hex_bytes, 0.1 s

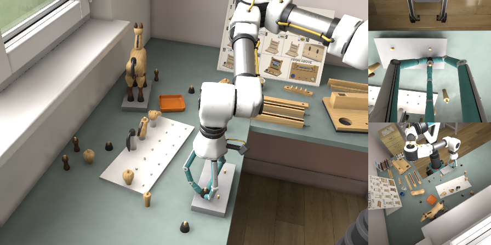R 91 760 710, 0 100 0, -70 0 -71, 15, tips 0 -14 199, 13 7 199, -11 6 199. Base. Camera 1535, 3 60 80, 100 -5 0

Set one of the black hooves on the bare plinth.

8018007E6800800800FF28007B381A87384082778D840827800800800
